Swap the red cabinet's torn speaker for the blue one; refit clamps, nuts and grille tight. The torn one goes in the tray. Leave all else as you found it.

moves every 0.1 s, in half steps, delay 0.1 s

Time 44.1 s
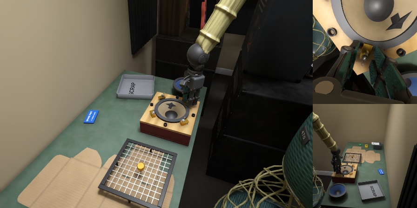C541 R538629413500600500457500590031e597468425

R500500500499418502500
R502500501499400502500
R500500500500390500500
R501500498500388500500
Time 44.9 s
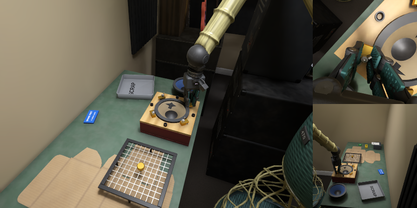C541 R538630413501600500403501475019e606483453

R500486497500474500500
R500470497
R497454500500506500500e530486506
R493450503500520500500
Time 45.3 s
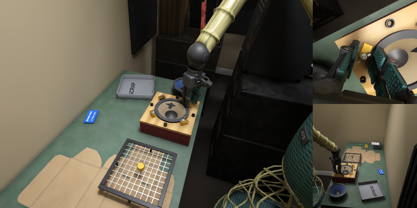C541 R537627413500600500412500452032e610484457

R480468508501556498500
R466490510501592496500
R458500512501608496500
R458502514501608496500e458476441
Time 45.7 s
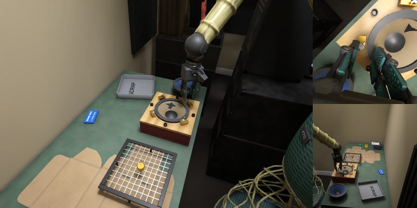C541 R534620414501600500401501490032e610479452

R460502516500608497500e460482445
R460502516500610497500e460484445
R461502514500608497500
R462502512498602499500
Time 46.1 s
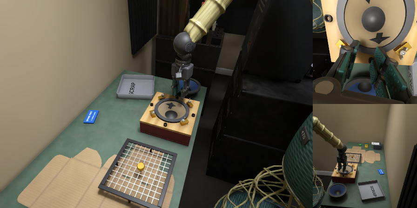C541 R523620418503600496432505573032e599474436

R468502511498588499500
R473502510498572499500
R480502508500552500500
R488500504500534500500
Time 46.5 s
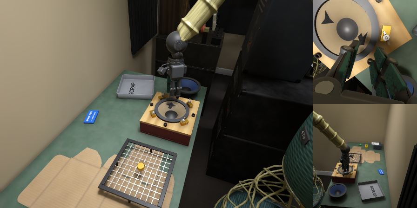C541 R517621420502600493483507598032e594472429

R494498501500518500500
hold
R500500500
hold
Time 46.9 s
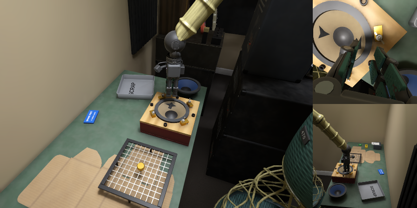C541 R516621421501600493499507600032e593472426

R500502500
R500512500
R500526500
R500540500
R501548498
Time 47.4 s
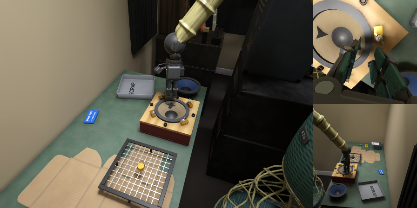C541 R515625421501600493499507600032e589474427

R500538500
R500524500
R500510500500500503500
R501502498500500503468
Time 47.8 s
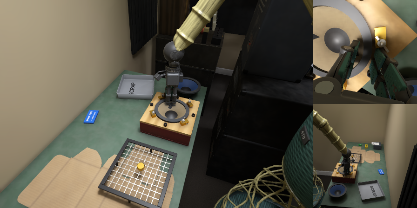C541 R515632421501600493499507600032e586477427

R501502498500500500500
hold
hold
hold
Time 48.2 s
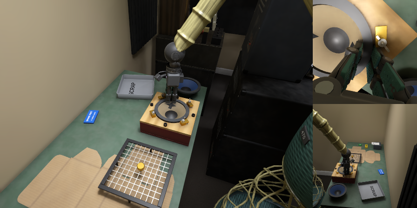C541 R516632421500600493498506600019e586477427

R498496499503502500500
R498488499508502499500
R498472496517502500500
R500458490526500501500e491454391
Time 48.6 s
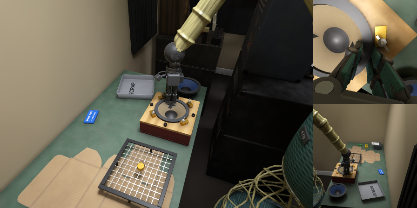C541 R515631421500600498499502600019e584474418

R502444484536500501500e494452366
R501432481543500498500e498456350
R500428476546500498500e504466339
R500426473546500501500e512476344
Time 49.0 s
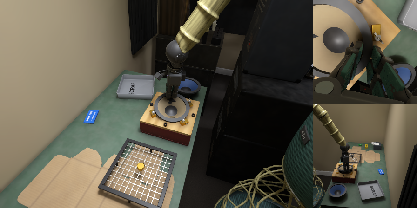C541 R516621418500597523499477597019e583466393

R501424478539500500500e525478398
R501420488527500500500e539472466
R501418498512500501500e552466524
R500420503e557464540
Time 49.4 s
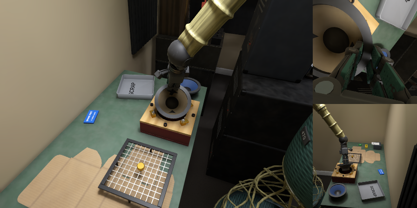C541 R516606414500586551499449586019e587461369

R500438500e545474529
R500460497e527486514
R500482497e513494506
R500492500500500500500e505500503
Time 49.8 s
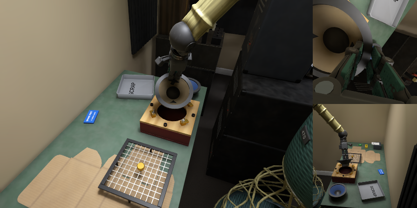C541 R516593414499586551499449586019e597455374

Re500502503
hold
hold
R495498507497506500500
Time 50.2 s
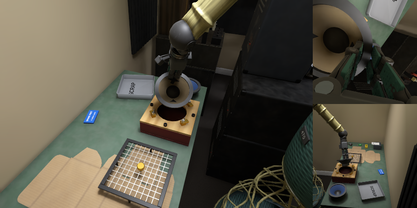C541 R516592414499585552499448585019e597455374

R488498516497514500500
R477498535500528500500
R466498552500540500500
R453498570500554500500e434546542
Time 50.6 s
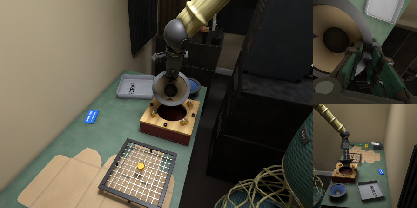C541 R513592419505586551509448585019e593457376

R446500584500564500500e423558551
R443500592502570501500e418570557
R440500592502572501500e420578561
R440498592502572501500e423586568
